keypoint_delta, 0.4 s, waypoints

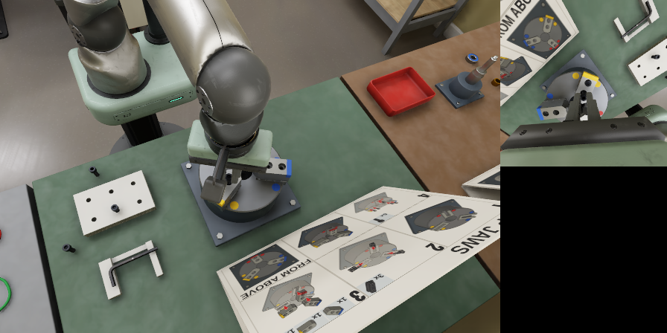R 6 466 212, 0 100 0, -99 0 12, 10. Base. Camera 618, 8 89 44, 100 -9 0

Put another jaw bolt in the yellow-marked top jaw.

R500510500490500501510500499 B500499500
